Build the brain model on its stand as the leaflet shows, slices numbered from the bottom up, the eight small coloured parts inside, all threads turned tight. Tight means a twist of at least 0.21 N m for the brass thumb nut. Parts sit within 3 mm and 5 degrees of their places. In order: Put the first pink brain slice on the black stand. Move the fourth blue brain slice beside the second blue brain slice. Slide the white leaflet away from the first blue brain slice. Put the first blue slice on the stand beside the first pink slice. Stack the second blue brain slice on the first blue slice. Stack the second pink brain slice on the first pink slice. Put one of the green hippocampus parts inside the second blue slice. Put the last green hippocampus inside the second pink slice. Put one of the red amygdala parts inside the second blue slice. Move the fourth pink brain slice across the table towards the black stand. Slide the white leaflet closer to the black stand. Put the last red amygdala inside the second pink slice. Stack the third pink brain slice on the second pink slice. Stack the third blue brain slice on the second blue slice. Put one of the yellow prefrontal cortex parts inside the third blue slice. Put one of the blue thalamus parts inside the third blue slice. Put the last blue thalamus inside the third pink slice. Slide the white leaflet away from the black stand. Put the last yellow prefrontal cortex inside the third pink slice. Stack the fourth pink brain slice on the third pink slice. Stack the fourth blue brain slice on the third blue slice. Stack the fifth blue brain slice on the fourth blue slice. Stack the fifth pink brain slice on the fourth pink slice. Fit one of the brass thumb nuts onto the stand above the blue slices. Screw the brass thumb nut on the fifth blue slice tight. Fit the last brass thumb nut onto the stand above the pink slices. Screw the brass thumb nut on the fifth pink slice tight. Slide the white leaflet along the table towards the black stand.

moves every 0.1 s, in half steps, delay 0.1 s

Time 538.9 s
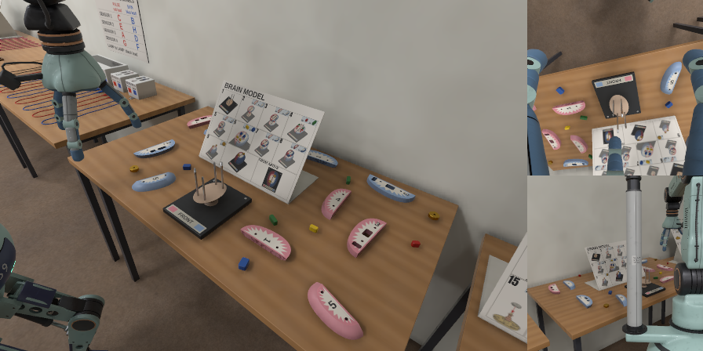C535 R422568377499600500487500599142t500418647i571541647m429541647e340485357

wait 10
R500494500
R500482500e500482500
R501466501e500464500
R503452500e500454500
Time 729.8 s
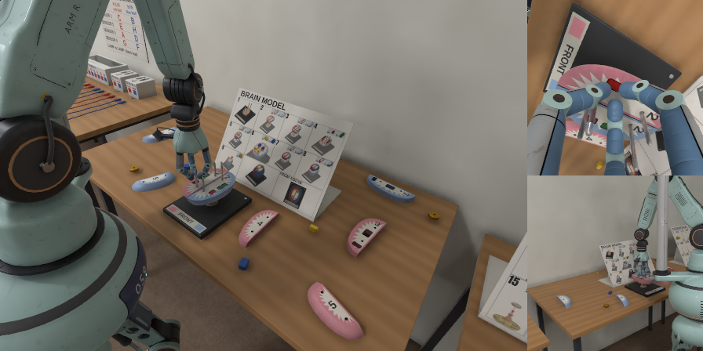C535 R458622418500600500563500578011t500486646i512507647m488507647e448480384

R500510500
R500510500
R500510500
R500510500
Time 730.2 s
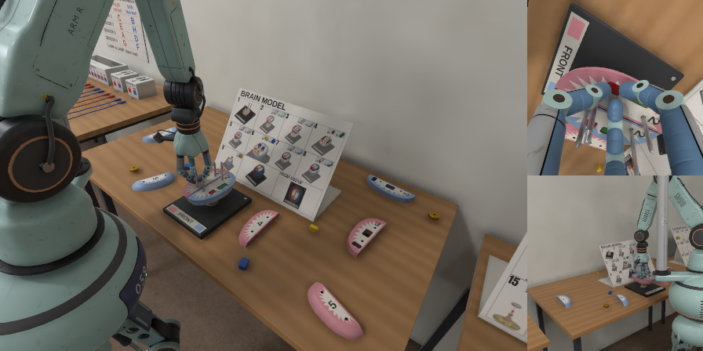C535 R458624418500600500563500578011t500486646i512507647m488507647e449481386

R500510500
R500506500
hold
R500500500
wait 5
R500500500500502500500t500487500i511506500m490506500
R500496500t500476500i519511500m482511500
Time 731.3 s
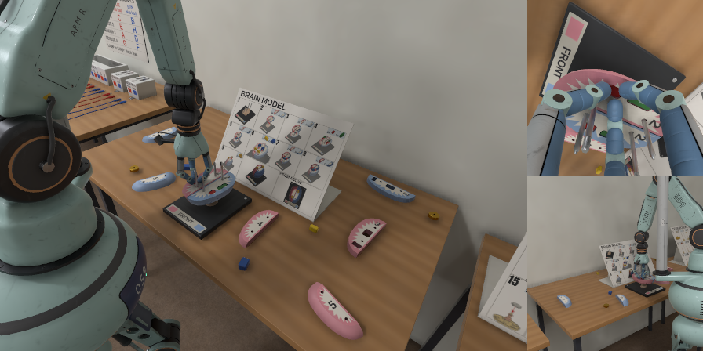C535 R458625418500600500563500578011t500486646i512507647m488507647e449482387

R500480500i517510500m483510500
R500460500t500488500
R500438500t500498500
R499424499
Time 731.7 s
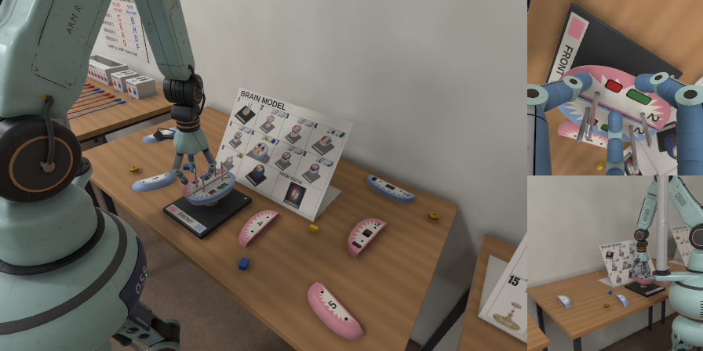C535 R458621418500600500563500577052t500464647i529517647m472517647e448479383

R499426499t500502500
R500438500t500501500
R501464501
hold
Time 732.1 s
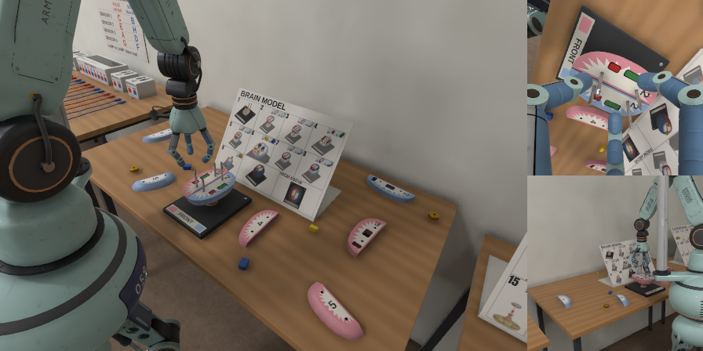C535 R458605418500600500563500577054t500465647i530518647m470518647e441471370

hold
hold
R515490495500498500500t500494500i505503500m495503500
R535480488500492500500t500483500i515508500m485508500
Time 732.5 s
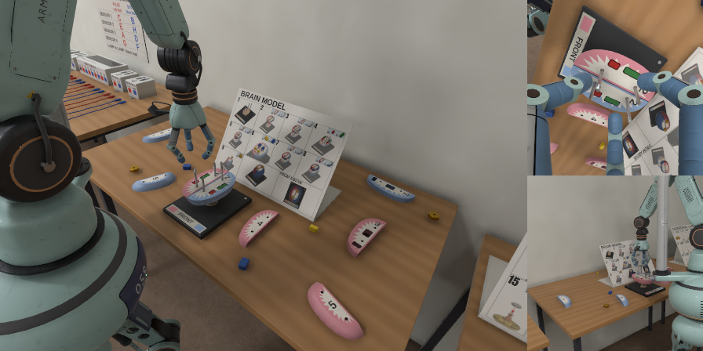C535 R458604418500600500563500578054t500465647i530518647m470518647e442470370

R563484481500482500500i514508500m486508500
R583496473499474499500
R601504465499466499500
R608508460499462499500
